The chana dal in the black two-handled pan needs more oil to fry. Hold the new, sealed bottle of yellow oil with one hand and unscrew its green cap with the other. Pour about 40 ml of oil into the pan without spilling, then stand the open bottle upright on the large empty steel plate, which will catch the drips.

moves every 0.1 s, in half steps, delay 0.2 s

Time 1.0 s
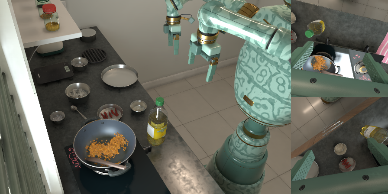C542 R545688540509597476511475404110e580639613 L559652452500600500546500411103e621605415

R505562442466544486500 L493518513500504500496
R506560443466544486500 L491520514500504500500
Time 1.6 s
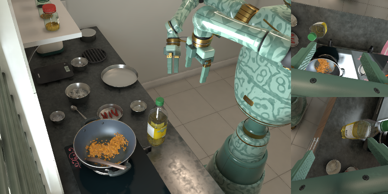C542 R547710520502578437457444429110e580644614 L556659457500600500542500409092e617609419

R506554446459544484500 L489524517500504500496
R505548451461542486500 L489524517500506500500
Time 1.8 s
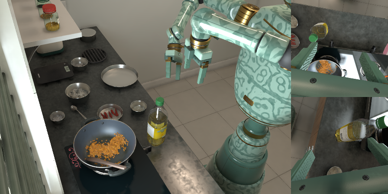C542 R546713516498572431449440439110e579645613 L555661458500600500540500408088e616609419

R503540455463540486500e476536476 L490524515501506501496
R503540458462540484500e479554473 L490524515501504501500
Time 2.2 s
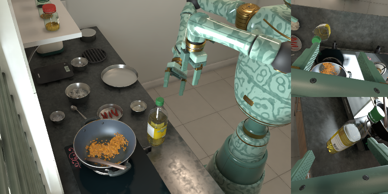C542 R547724505479549415426435481110e573654607 L552667462500600501537500407080e613614423

R499534465461538483500 L490522515499504501497
R500534466461538483500 L491522514500506500500
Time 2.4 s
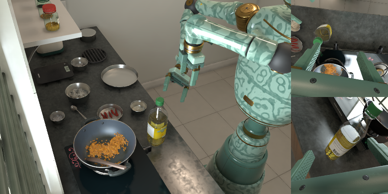C542 R547728501469538413421439501110e570660603 L551670464500600500535500406076e612616425

R500532469461536483500 L491520514500504500497
R500532472461536480500 L493518513500504500500
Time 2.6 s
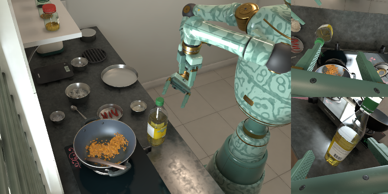C542 R547731498462530412419444516110e569664600 L550672465500600500534500406073e611616426

R499530473461536480500 L493516513500504500500
R496528473461536480500 L493516510
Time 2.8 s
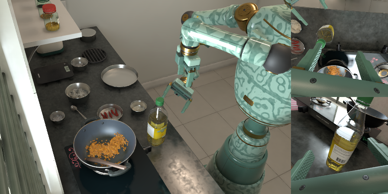C542 R546735494450517415419456539110e568676592 L549674467500600500532500405070e610619428

R493528476462534478500 L494514508500502500496
R494528480465530479500 L496512507
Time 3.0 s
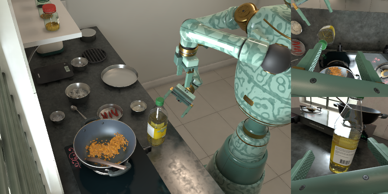C542 R546738492442511419421466551110e569680589 L548676468500600500531500405070e609619429

R494524483468528481500 L497508506501502501500
R494518489475522486500 L499506507
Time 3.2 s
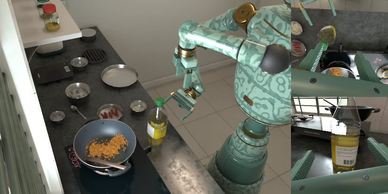C542 R545742489432504427427483567110e572691581 L547678469501600500530500405066e608621431

R496512493483514489500e507522473 L499504504500502500500
R499506496490508493500
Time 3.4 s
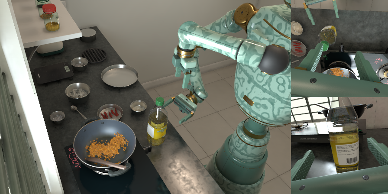C542 R544744488426501433433495574110e574696577 L547678469500600500530500405066e608622431

hold
hold
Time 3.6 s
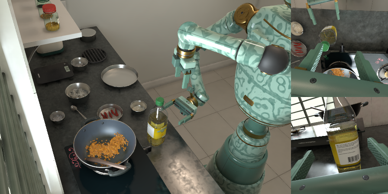C542 R544745487424500435435500576110e575697575 L547679470500600500529500404066e608622432

hold
hold
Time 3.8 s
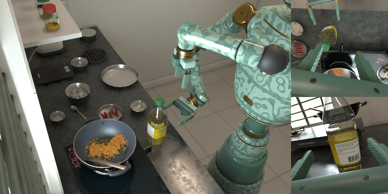C542 R544745487424500436436500576110e575697575 L547679470500600500529500404066e608622432

hold
L503498500
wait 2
R499500499
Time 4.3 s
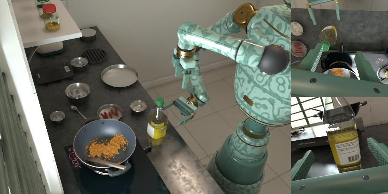C542 R544745487424500436436500576110e575697575 L547679470500600500529500404066e608622431

R485502490
R468502476
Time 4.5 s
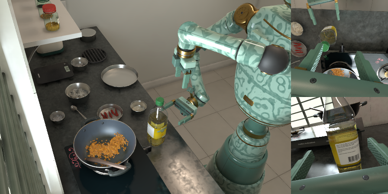C542 R544745487424500436436500576110e575697575 L547679470500600500529500404066e608622431

R449504460
R435508451
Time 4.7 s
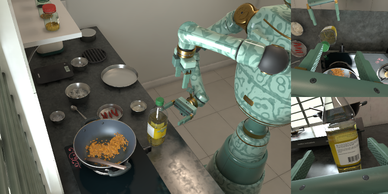C542 R542745486424500435435500576110e574697573 L547679470500600500529500404066e608622431

R432508451
R441506457500500500495e483496449
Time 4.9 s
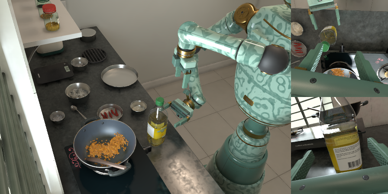C542 R537746482424500435435500576110e573697571 L547679470500600500529500404066e608622431

R459504470
R476502481501500499495
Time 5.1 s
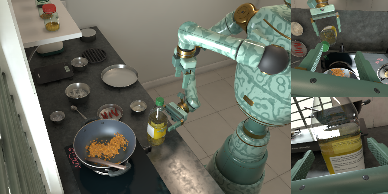C542 R530747477424500435435500576110e571698565 L547679470500600500529500404066e608622431

R490500493
R496498499500500500495
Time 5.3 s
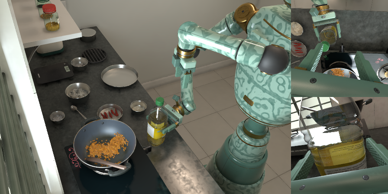C542 R525747473424499435435500576105e570697560 L547679470500600500529500404066e608622431

R500500500
R503500500500500500495
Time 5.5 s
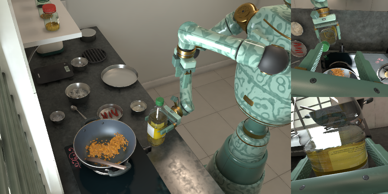C542 R523747472424500435435500576095e569697559 L547679470500600500529500404066e608622431

hold
R501500501500500500495
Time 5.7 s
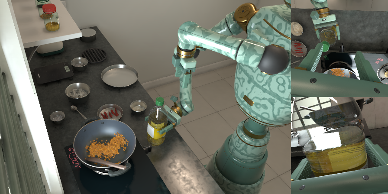C542 R523747472424500435435500576090e570697559 L547679470500600500529500404066e608622431

hold
R500498500500500500495
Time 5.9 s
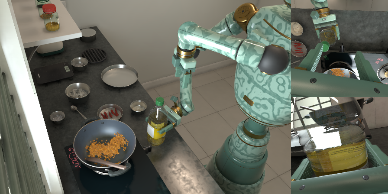C542 R523747472424500435435500576085e570697559 L547679470500600500529500404066e608622431

hold
R501498499500500500495
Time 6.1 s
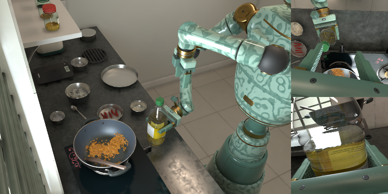C542 R523747473424500435435500576080e570697559 L547679470500600500529500404066e608622431

hold
R501500499500500500495
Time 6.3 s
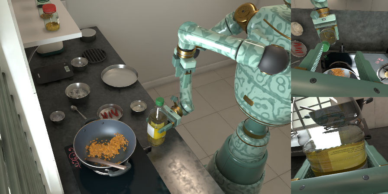C542 R523747473424500435435500576080e569697559 L547679470500600500529500404066e608622431

hold
R501500499500500500495
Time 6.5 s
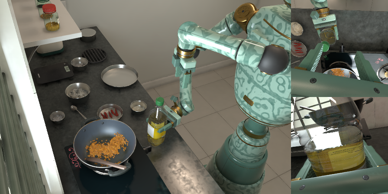C542 R523747473424500435435500576076e569697559 L547679470500600500529500404066e608622431

hold
hold
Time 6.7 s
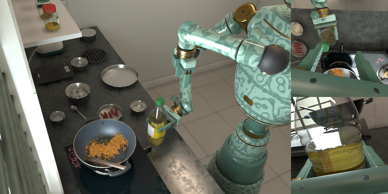C542 R523747473424500435435500576072e570697559 L547679470500600500529500404066e608622431

hold
R501490499500500500495
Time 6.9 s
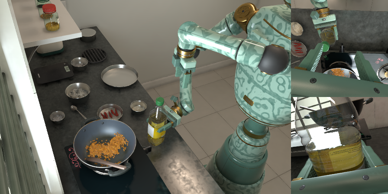C542 R523747473424500435435500576072e570697559 L547679470500600500529500404066e608622431

R501480499
R500462500500500500505
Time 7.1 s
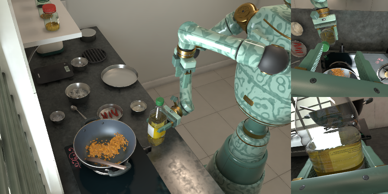C542 R523747473424500435435500576071e569697560 L547679470500600500529500404066e608622431

R500448500
R500438500
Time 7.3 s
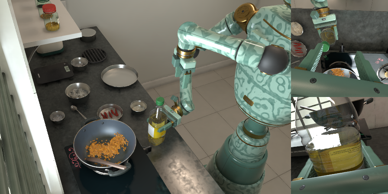C542 R523746472424500435435500576071e569697560 L547679470500600500529500404066e608622431

R501436499e481472521
R501448499
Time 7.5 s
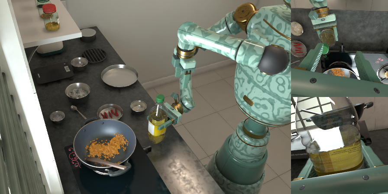C542 R523741472424501435435500576070e568694563 L547679470500600500529500404066e608622431

R500462500
R500476500
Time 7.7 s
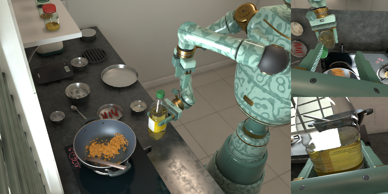C542 R523735472424501435435500576070e566691566 L547679470500600500529500404066e608622431

hold
hold
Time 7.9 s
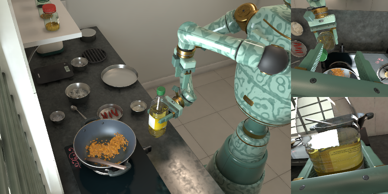C542 R523731472424501435435500576070e565690567 L547679470500600500529500404066e608622431

hold
hold
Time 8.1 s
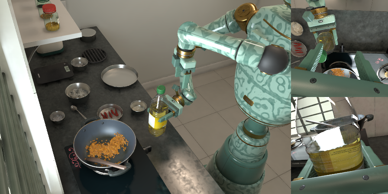C542 R523730472424500435435500576070e565689567 L547679470500600500529500404066e608622431

hold
R503496500
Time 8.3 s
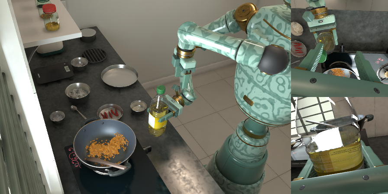C542 R523730472424500435435500576070e565689567 L547679470500600500529500404066e608622431

hold
hold
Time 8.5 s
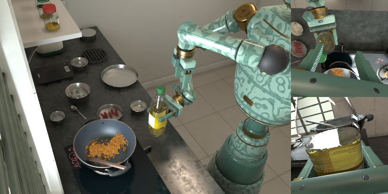C542 R523730472424500435435500576070e565689567 L547679470500600500529500404066e608622431

R516496496500504500500 L503508500500502500500
R528496492500510500500 L503516500500504500500
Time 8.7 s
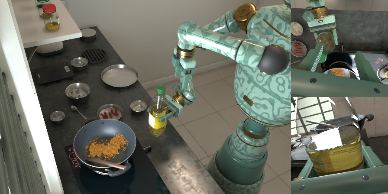C542 R523730472424500435435500576070e565689567 L547679470500600500529500404066e608622431

R544496485500514500500 L503516500
R552494482500518500500 L503512500500502500500
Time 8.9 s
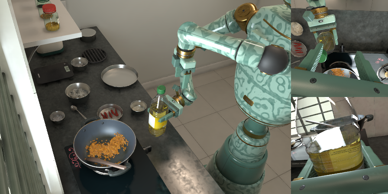C542 R525730472422500437437500578070e566691566 L547680470501600500528500404066e608623431

R557496481500518500500 L501506501500502500500
R554496481499518501500
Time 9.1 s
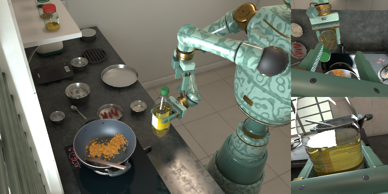C542 R530730470419500442442500581070e568695563 L547682470501600500527500404066e608623431

R544496485497514500500
R530496490499510499500e516518476
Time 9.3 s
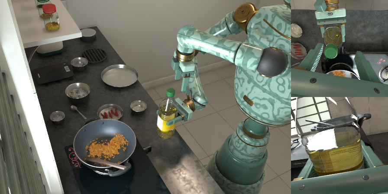C542 R534730469416501446446499584070e570697562 L547682470501600500527500404066e608624431

R516496496e504506487
Re500502494
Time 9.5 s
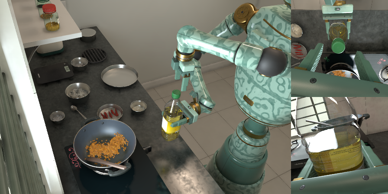C542 R539730467412500452452500588070e574702557 L547682470501600500527500404066e608624431

hold
hold
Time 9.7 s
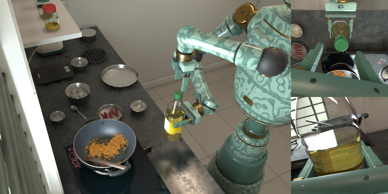C542 R541730466412501453453500588070e574702557 L547682470501600500527500404066e608624431

hold
hold
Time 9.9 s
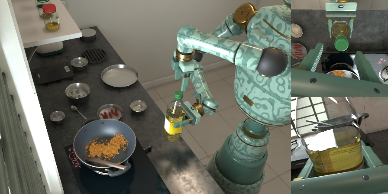C542 R540730466412501453453500588070e574702557 L547682470501600500527500404066e608624431

L503514497500500500494
L504530493
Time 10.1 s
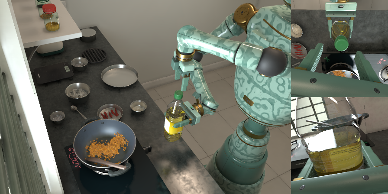C542 R541730466412501453453500588070e574702557 L547682470501600500527500404066e608624431

L504544493
L503550494500500503493
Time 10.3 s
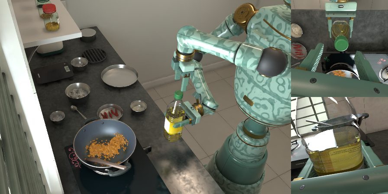C542 R541730466412501453453500588070e574702557 L547683470501600500527500404060e608624431

L503542497
L503524500500500500496
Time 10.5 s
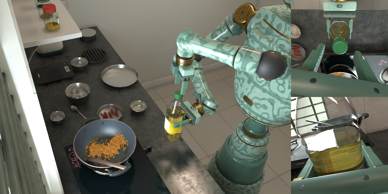C542 R540730466412501453453500588070e574702557 L547688469501600500527500404060e607627429

L503510500
hold
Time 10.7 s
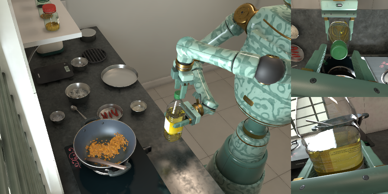C542 R540730466412501453453500588070e574702557 L547694468500600500527500404049e607630428

hold
L501498501500500500493
